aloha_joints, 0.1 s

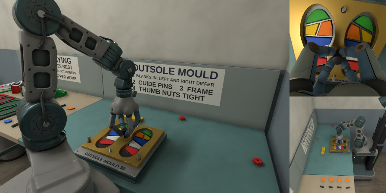R joints -63 88 0 130 0 49 103, 387 30 71, 0 0 -100, -62 -79 0, 19, tips 0 -19 154, 18 0 154, 0 18 154, -19 0 155. Torso joints 517. Base. Camera -138 -315 450, 84 42 -34, 44 -90 0
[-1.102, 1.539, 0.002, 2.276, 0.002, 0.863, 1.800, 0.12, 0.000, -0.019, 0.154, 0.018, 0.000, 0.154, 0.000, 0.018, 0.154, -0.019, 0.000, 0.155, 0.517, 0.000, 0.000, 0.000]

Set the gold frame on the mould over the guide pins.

[-1.102, 1.538, 0.004, 2.277, 0.002, 0.859, 1.801, 0.02, 0.000, 0.004, 0.139, -0.017, 0.000, 0.128, -0.002, -0.018, 0.127, 0.020, 0.000, 0.124, 0.518, 0.000, 0.000, 0.000]
